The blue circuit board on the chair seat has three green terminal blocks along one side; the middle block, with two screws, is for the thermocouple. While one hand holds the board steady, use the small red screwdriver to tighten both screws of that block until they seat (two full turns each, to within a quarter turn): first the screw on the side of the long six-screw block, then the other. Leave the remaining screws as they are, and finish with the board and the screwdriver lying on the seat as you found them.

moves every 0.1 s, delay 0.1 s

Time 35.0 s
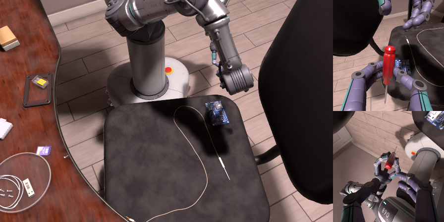C558 R550660389505566575425552459026t500481596i508518597m492519597e521600394 L552674400531547417405520476009t500510596i508489597m492490597e559633483

R502494501486515515500
R502495500488514512500
R501496500489513509500
R501498502491511507500e497493513 Lt500487494
R501503504493509506500e496494507
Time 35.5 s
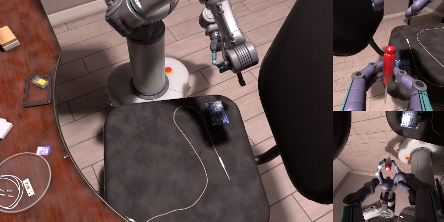C558 R551658389506582556408526471026t500481596i508518597m492519597e520596405 L552674400531547417405520476009t500510596i508490597m492490597e559633483

R501508506495506503500e497496504
R501510507498503501500e499499501
R501507505e500500499
R500503503
R500501501
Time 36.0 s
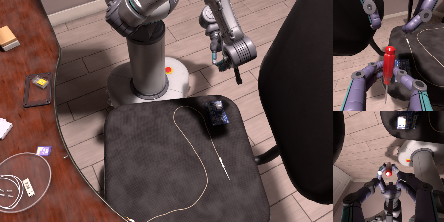C558 R551662392506585552405522476026t500481596i508518597m492519597e519595406 L552674400531547417405520476009t500510596i508490597m492490597e559633483

R500500500
hold
R500503502499500501500
R502508507498500501500e500500500
R503511509e499500499
R502511508499500500500e501502500
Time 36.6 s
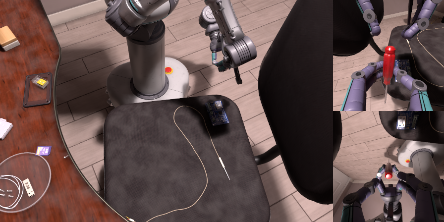C558 R552664393506586551405521476026t500481596i508518597m492519597e520595406 L552674400531547417405520476009t500510596i508490597m492490597e559633483

R501510506e502502501
R500507505e501501499
R500505503e500500498
Re500500499
hold
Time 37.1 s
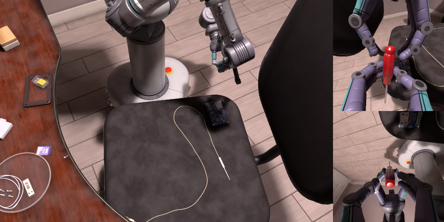C558 R552668396506586550405520475026t500481596i508518597m492519597e520596405 L552674400531547417405520476009t500510596i508490597m492490597e559633483

hold
Rt500502500i500497500m500497500
Rt500506500i500493500m500494500
Rt500509500i500490500m500491500
Rt500504500i500495500m500495500
Rt500504500i500495500m500495500
Rt500503499i500498499m500497499
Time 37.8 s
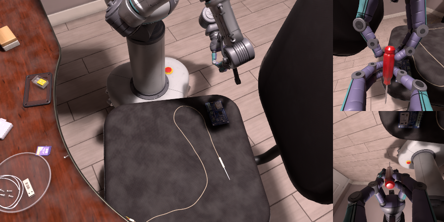C558 R552668396506586550405520475012t500488596i508510597m492512597e520596405 L552674400531547417405520476009t500510596i508490597m492490597e559633483

Rt500514493i500489495m500488495
Rt500522486i500482490m500480490
Rt500521486m500480490
Rt500518489i500486493
Rt500516490i500488494m500482491
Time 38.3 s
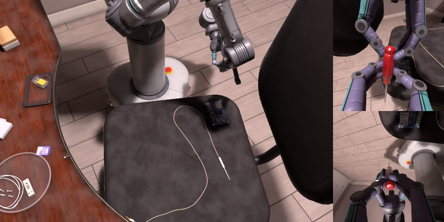C558 R552668396506586550405520475005t500492594i508506595m492511596e520596405 L552674400531547417405520476009t500510596i508490597m492490597e559633483

Rt500517491i500487494m500481491
hold
Lt500493498i500507498m500507498
Lt500499500i500501500m500501500
Lt500501500i500499500m500499500
Rt500515491i500489495m500483492
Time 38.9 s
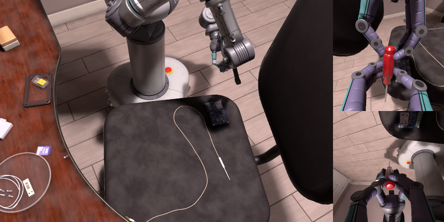C558 R552668396506586550405520475005t500492595i508506595m492511596e520596405 L552674400531547417405520476011t500511597i508489597m492489597e559633483

Rt500515492 Lt500501499i500499499m500499499
Rt500514492i500490495m500484492
Lt500505500i500495500m500495500
Rm500484493 Lt500505500
hold
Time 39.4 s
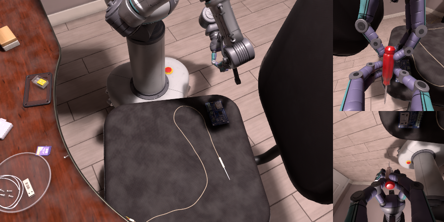C558 R552668396506586550405520475005t500492595i508506595m492511596e520596405 L552674400531547417405520476018t500515596i508485597m492485597e559633483

Li500499500m500499500
hold
Rt500513493i500491496
L499498503
L497496508
R500500500499496498500 L495493512
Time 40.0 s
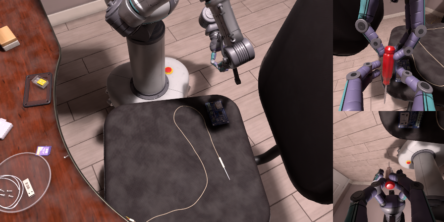C558 R552668396506586550405520475005t500492595i508506595m492511597e520596405 L551674401531547417405520476023t500517596i508483597m492483597e560632484

R499500498497490495500 L495490516
R498500496495484492500 L495492514
R497500496494480491500 L497496507
R497500495494477490500
R497500494494474489500
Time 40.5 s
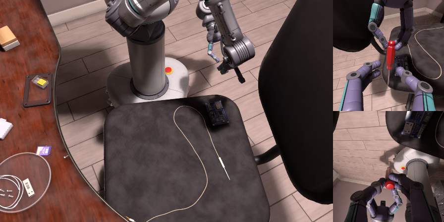C558 R551669394504589545418529450005t500492595i508506595m492511597e519594404 L549670407531547417405520476023t500517596i508483597m492483597e561630488

R497500494494473489500
R497500495494473489500
R497500495494473490500
R496501495494473491500
R496501494494473491500
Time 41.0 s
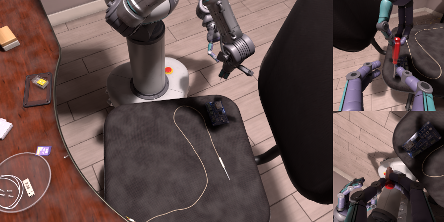C558 R550669391501593536461534414005t500492595i508506595m492511597e517592402 L549670407531547417405520476023t500517596i508483597m492483597e561630488

R497500494495473491500
R497500495495472492500
R497500495495472493500
R497500495495472493500 L501506495498501502500
R497501494495472493500 L502517487494504506500
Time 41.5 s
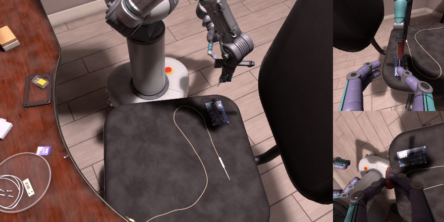C558 R548669388499596527516527405005t500492595i508506595m492511597e514591399 L549671407531547417405520476023t500517596i508483597m492483597e561631488

R497501494495472494500 L504527481493508508500
R497500494495472494500 L505534475495512509500
R496500495495472494500 L505538472500514509500
R496500495495472495500 L505539472506516507500
R497501494495471496500 L505537473511515504500
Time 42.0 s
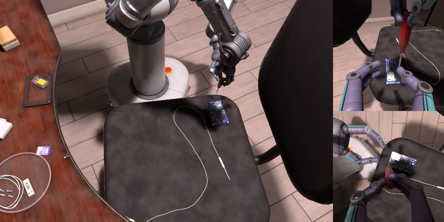C558 R546670384499599517565514426005t500492595i508506595m492511597e511589396 L551688394506545411400504495023t500517596i508483597m492483597e557645480

R497501494496471496500 L504533475514512502500
R497500495496472497500 L504527478513509500500
R497500495495472497500 L503523481510505499500
R497500495496473497500i500492497m500484492 L502518485506502499500
R497500495496475498500 L499512488502501499500
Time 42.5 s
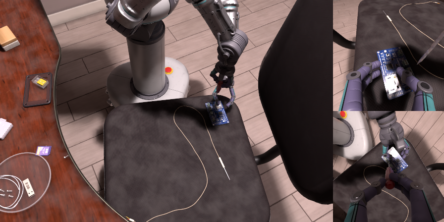C558 R545670381499600508595503470005t500492595i508506595m492511597e509588393 L553705382490563423401500513023t500517596i508483597m492483597e544647458

R498501496496477499500e499499500 L498508491500501500500e486522495
R498501497497479499500e499499499 L497506493e488525500
R497501497497480499500 L502508498501498500500e490521501
R498504497498482499500 L503507500e493511500
R499509497498486500500 Le496505500
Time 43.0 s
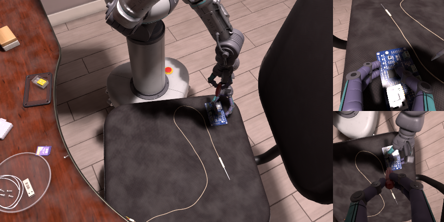C558 R543671379500600501599500512005t500492595i508506596m492511596e508588391 L552708378489563423401499513024t500518595i508483597m492483597e538656457

R499515497499491500500 L501506501501500498500
R500517498499496500500t500512494 Lt500498501
R500516499 Lt500497501
R500511500500500500500
R500505500 Lt500496501
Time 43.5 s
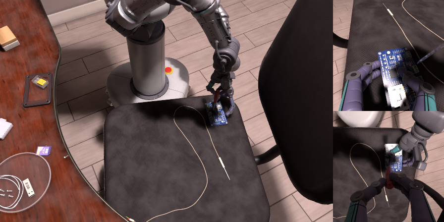C558 R543679378500600499597500524005t500492595i508506596m492511596e512592390 L552708378489564424401498512025t500519596i508483597m492483597e538656457

hold
Ri500493497m500485493 Lt500496501
Lt500495501
Rt500512494 L500504501t500497501i500503500m500503500
L500499500t500494500i500506500m500505500
L500494501t500494500m500505500
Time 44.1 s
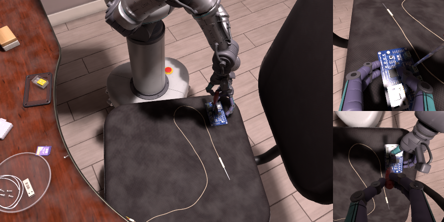C558 R543680378500600500597500523006t500491595i508506596m492511596e512592390 L552708378489564424401498513023t500518597i508485597m492484597e539655457

L500490502t500493499i500506500m500501500
R500500500 L499490504t500493500i500505500
L497493506t500494498i500504499m500505499
L496495509t500499500i500501500m500501500
L495499512t500499500i500501500m500504500
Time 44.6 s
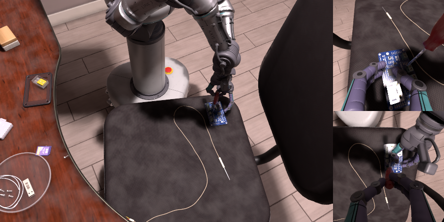C558 R543680378500600500597500523006t500491595i508506596m492511596e512592390 L551704380490564424401500513007t500508596i508492597m492489597e546648461

L495503512t500498499i500502499m500502499
L496505509t500500501i500501500m500501500
L497505505t500501500i500499500m500502500
Lt500500501i500499500
Lm500502500
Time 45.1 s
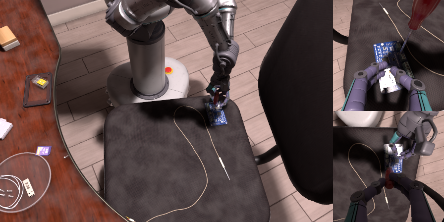C558 R543680378500600500597500523006t500491595i508506596m492511596e512592390 L549706385490564424401500513006t500509596i508493597m492491597e548647463

L500500500
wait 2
L500501500
L500502500
L500502500
hold
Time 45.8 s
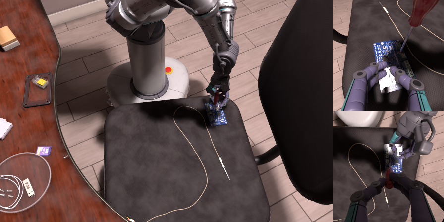C558 R543680378500600500597500523006t500491595i508506596m492511596e512592390 L549706385490564424401500513004t500508597i508492596m492493596e548647463

L499503500
Lm500499501
hold
hold
Lm500498502
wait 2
R499500499500479500500
R498500499501458500500 Lm500497502
R498500499501451500500
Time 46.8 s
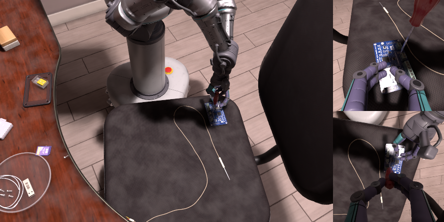C558 R543680378500600500585500552006t500491595i508506596m492511596e510593386 L550706385491564424401501513004t500508597i508492596m492493596e548647463

R499501499500450501500
R499501498500450501500 L499502500
R499501498500451501500
R499500499500451501500
R500500500500451501500 Lm500496502
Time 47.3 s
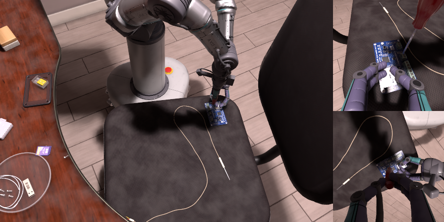C558 R542680377498600500507501600006t500491595i508506596m492511596e506595378 L550706385491564424401501513004t500508597i508492596m492493596e548647463

R500501500500451500500 L499503500m500496503
R500501500500450500500
R500500501500450501500
R500501501500451501500
R500501501499451500500 L499502500m500495502
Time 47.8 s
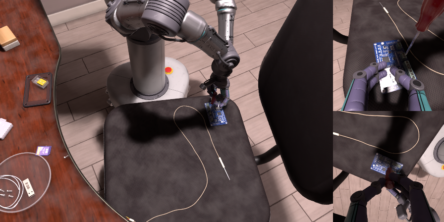C558 R542681377498600498423500564006t500491595i508506596m492511596e503599371 L550706385491564424401501513004t500508597i508492596m492494597e548647463

R500500502499454500500
R500500501499472501500 Lm500494502
R500500500500490500500
R500500500
L499503500
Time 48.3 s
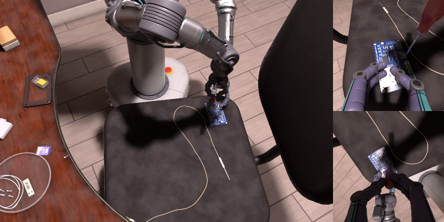C558 R542681378500600496403501524006t500491595i508506596m492511596e502601369 L550706385491564424401500513004t500508597i508492596m492493597e548647463

hold
R501502501499501501500 Lm500494503
R502504501
Lm500493503
R501500500
L499502500
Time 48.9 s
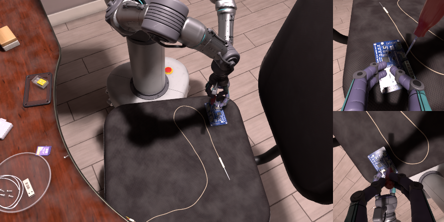C558 R543682378499600495403500525006t500491595i508506596m492511596e503601370 L549706385491564424401500513004t500508597i508492596m492493597e548647463

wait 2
R500500499
hold
R501501499
R501502500
R500502500 Lm500493502
L500503500
